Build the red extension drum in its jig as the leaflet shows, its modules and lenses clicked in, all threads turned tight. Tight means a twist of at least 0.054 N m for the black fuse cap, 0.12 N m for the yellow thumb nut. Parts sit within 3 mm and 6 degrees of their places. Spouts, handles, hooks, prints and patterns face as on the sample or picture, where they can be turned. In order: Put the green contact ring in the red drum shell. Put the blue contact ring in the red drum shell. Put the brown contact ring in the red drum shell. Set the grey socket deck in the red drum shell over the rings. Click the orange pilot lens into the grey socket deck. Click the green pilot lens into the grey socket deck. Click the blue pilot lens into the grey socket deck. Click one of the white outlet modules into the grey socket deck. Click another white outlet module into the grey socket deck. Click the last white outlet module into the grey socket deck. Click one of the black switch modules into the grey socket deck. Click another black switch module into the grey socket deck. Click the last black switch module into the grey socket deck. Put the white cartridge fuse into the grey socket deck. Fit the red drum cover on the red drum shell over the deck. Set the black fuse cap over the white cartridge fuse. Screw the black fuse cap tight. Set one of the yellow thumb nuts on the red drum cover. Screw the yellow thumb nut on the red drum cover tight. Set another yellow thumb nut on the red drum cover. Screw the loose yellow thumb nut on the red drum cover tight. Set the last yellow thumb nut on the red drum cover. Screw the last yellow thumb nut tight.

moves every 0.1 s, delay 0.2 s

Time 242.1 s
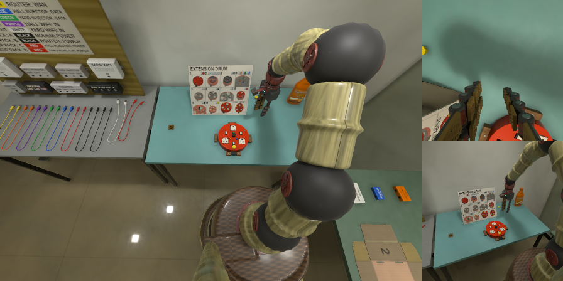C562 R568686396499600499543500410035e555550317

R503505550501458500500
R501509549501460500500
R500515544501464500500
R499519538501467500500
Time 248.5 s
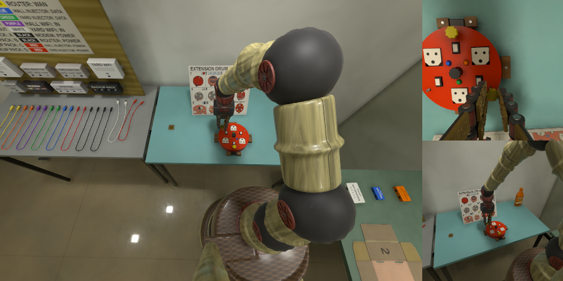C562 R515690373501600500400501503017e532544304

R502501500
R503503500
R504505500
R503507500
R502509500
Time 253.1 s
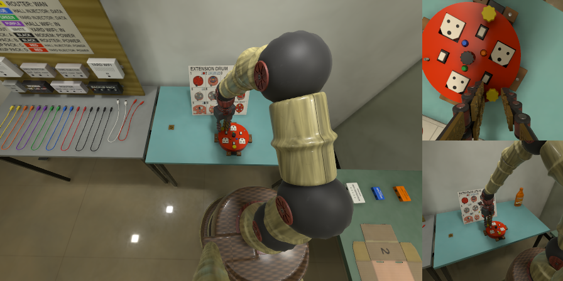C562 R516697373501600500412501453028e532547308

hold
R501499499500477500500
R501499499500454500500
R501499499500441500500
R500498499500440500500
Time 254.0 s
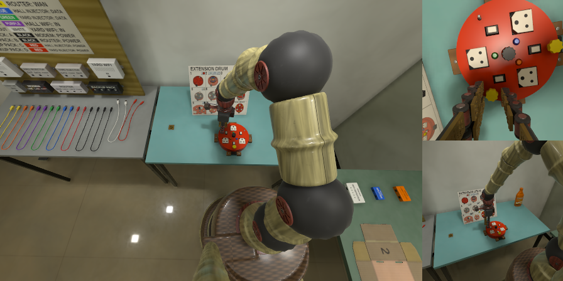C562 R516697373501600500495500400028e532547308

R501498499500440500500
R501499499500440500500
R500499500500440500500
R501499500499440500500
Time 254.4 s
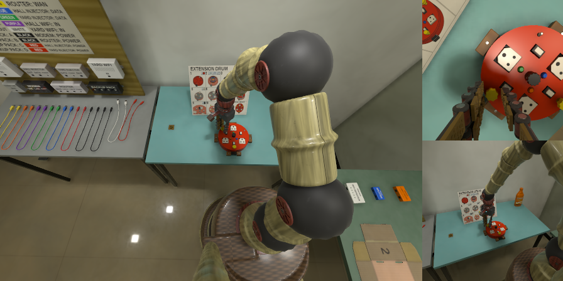C562 R516697373501600500571500430028e532547308

R501498499499440500500
R501498500500441500500
R501498499500441500500
R501498499500440500500
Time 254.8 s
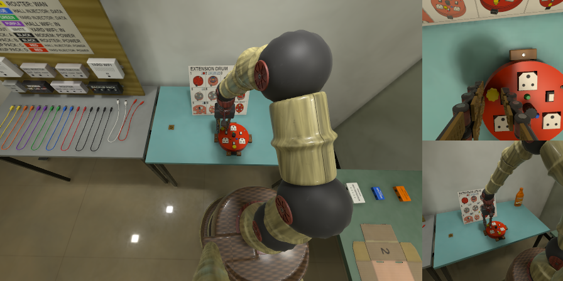C562 R516697373500600500600500506028e532547308

R501498499500440500500
R501498500500440500500
R500498500500440500500
R500499499500440500500
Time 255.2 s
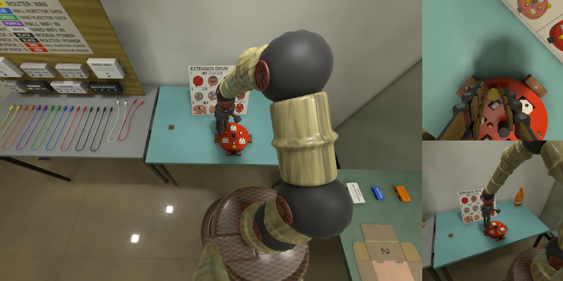C562 R516697373500600500563500578028e532547308

R501499499500441499500
R501498499500441499500
R501498500500440500500
R501498499500440500500
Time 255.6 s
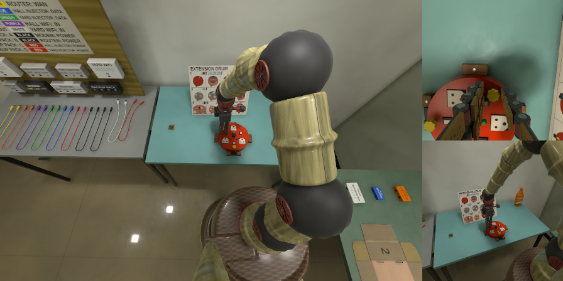C562 R516697373501600500485500599028e532547308

R501499499500440500500
R500498499500444500481
R501498499500460500500
R501498499500483500500
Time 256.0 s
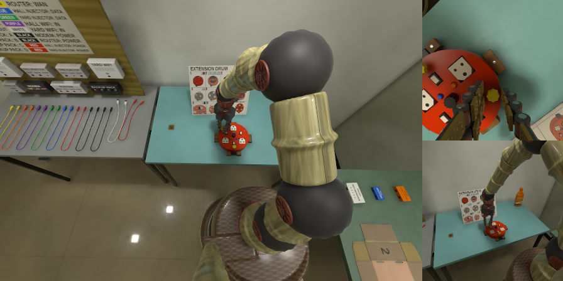C562 R516697373500600500416500555028e532547308

R501499499500517500500
R501499500500545500500
R501499500500559500500
R501498499500562500500
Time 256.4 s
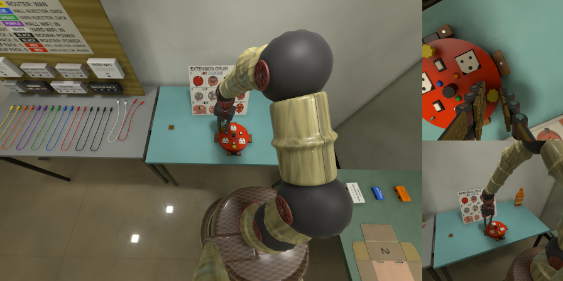C562 R516697373500600500413500549020e532547308

R501498499501563500500
R501498499501563500500
R501498499501563501500
R501498499501563501500
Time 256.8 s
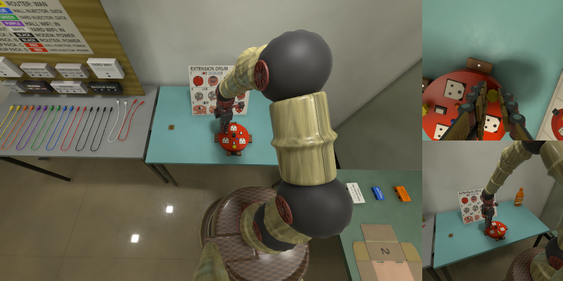C562 R516697373501600500481500598018e532547308

R501498499501563500500
R501499499501563500500
R501499499501563500500
R501498499501563500500
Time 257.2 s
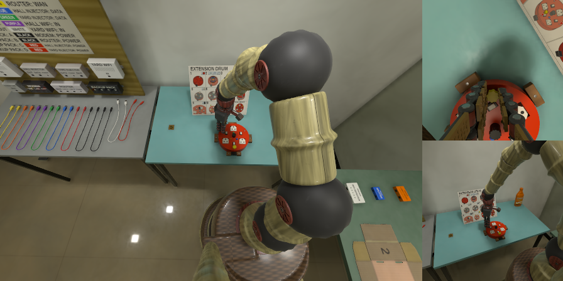C562 R516697373500600499564500577018e532547308

R501498499501563500500
R501498499501563500500
R501498499501563500500
R501498499501563499500
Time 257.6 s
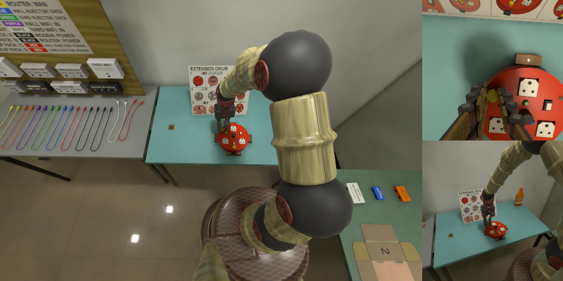C562 R516697373500600499600500500018e532547308

R501499500501563499500
R501499500501563500500
R501499500501563500500
R501499499501563500500
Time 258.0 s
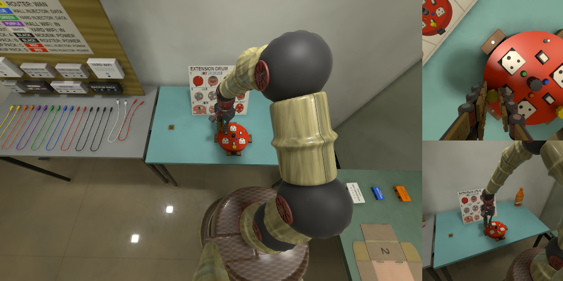C562 R516697373500600500564500423018e532547308

R500499499501563500500
R500499499501562500500
R501499500501562500500
R501499500501561500510
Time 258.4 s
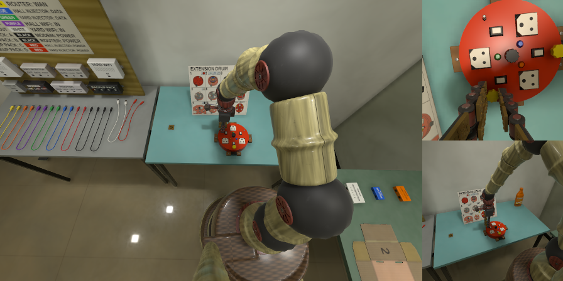C562 R516697373500600500481500402018e532547308

R501499500501551500500
R501499499501538500500
R501499499501521499500
hold
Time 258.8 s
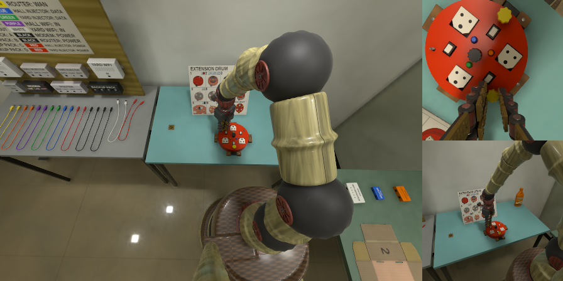C562 R516697373500600500418500443018e532547308

hold
hold
hold
hold
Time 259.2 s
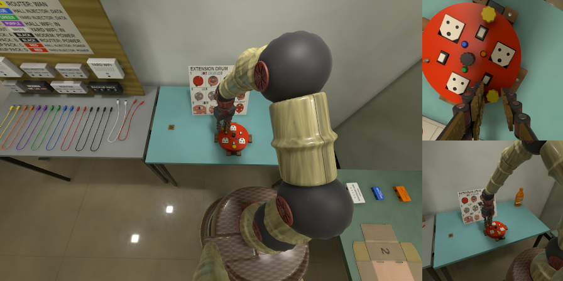C562 R516697373501600500412501453028e532547308

hold
R501498500500477500500
R501498500499454500500
R501498499499441500500
R500498499499440500500
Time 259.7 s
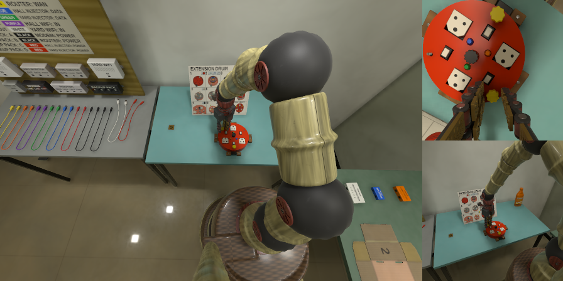C562 R516697373501600500423501437028e532547308

R501498499500440500500
R501498500500440500500
R501499499500440500500
R501498499499441500500
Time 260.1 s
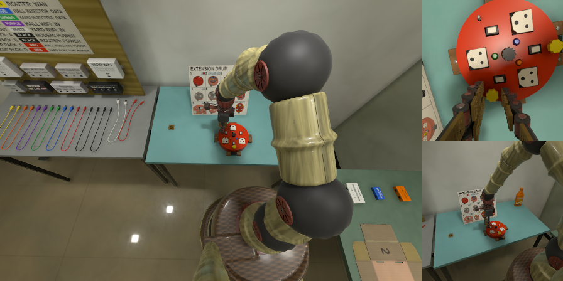C562 R516697373501600500495500400028e532547308

R501498499499441500500
R501498500500440500500
R501499499500440500500
R501499499500440500500
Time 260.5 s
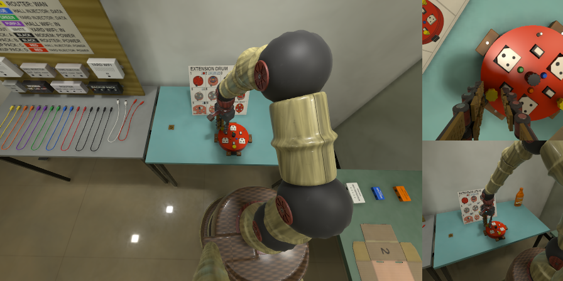C562 R516697373501600500571500429028e532547308

R500498500500440500500
R501498500500440500500
R501498499499441500500
R501498499499441499500
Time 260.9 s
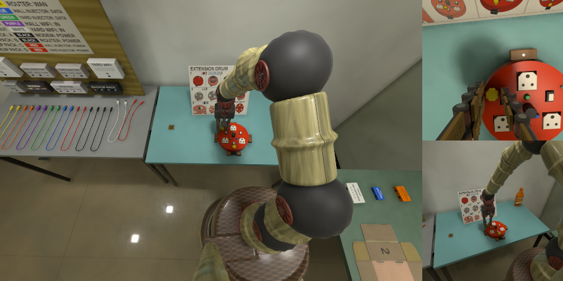C562 R516697373500600500600500506028e532547308

R500498500500440500500
R500498499500440500500
R501499499500440500500
R501499499500440500500
